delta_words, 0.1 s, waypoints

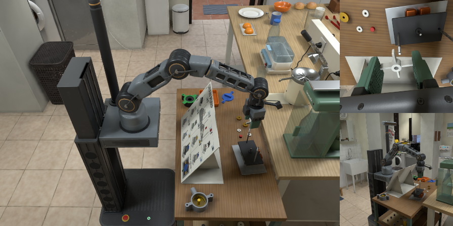R 336 882 862, 1 100 0, 17 0 -99, 49. Base. Camera 1964, -3 69 73, 100 4 0

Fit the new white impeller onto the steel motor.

R right 2 down 8 near 57 cw 3 close 10
